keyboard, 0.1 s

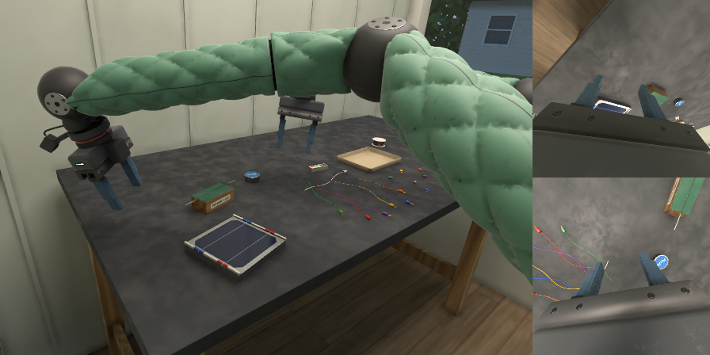R 84 278 840, -12 97 -20, -99 -10 12, 64. L -267 312 608, 26 95 19, 20 -25 95, 64. Camera 412, 2 40 91, 100 -4 0

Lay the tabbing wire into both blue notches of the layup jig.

R> a13 f4 k1 e2 x5 L> d6 f3 w8 i3 e8 j1 x5
